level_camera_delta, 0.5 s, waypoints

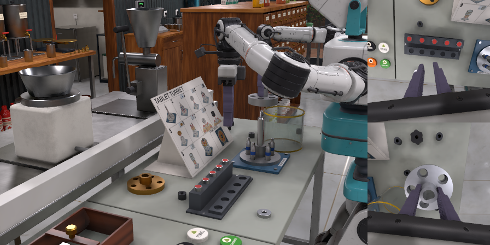R 337 436 1865, 0 100 -1, 56 0 83, 40. L 123 366 1217, 0 100 -1, 20 1 98, 23. Base. Camera 614, 0 29 96, 100 2 0

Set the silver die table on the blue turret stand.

R467440326501522500490 L500500499500500500500 B500500500
